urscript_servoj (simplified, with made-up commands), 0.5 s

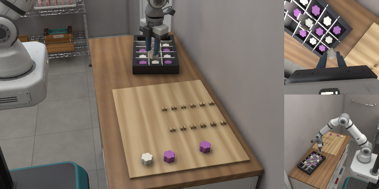R joints -6 37 102 6 43 -33, 588 70 113, -5 7 -100, 56 -82 -8, 31. Torso joints 544. Base. Camera 325 -1080 723, 15 80 -57, 98 -19 -1
servoj([-0.1019, 0.6433, 1.7877, 0.1082, 0.7513, -0.5791])
rq_move(183)
set_torso([0.544])
set_base([0.000, 0.000, 0.0000])

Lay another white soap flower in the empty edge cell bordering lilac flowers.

servoj([-0.3209, 0.6992, 1.6796, 0.1491, 0.7954, -0.3760])
rq_move(193)
